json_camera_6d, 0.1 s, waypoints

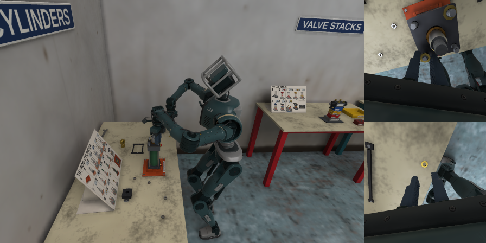R -99 26 1713, -4 87 48, 80 -26 54, 25. L -150 124 1273, -5 87 48, 41 -42 81, 19. Base. Camera 967, 5 -87 -48
{"right": {"position": [-0.099, 0.026, 1.713], "rotation": [-0.596, -0.411, 0.690, 0.802, -0.257, 0.540], "gripper": 0.025}, "left": {"position": [-0.150, 0.124, 1.273], "rotation": [-0.912, -0.241, 0.332, 0.407, -0.422, 0.810], "gripper": 0.019}, "base": [0.000, 0.000, 0.000]}

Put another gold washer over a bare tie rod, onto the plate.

{"right": {"position": [-0.099, 0.026, 1.712], "rotation": [-0.599, -0.408, 0.689, 0.799, -0.253, 0.546], "gripper": 0.025}, "left": {"position": [-0.151, 0.137, 1.280], "rotation": [-0.914, -0.232, 0.332, 0.403, -0.429, 0.808], "gripper": 0.017}, "base": [0.000, 0.000, 0.000]}
